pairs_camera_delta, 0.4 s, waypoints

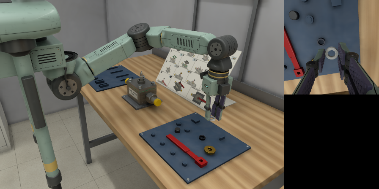R 252 71 807, 2 89 46, 93 -18 32, 25. Base. Camera 534, 0 -89 -46

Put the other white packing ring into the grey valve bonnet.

position x=-86 y=-83 z=+75 rotation rx=+0.1 ry=-0.3 rz=+0.5 grip=-2 | base forward=+0 left=+0 turn_left=+0.0
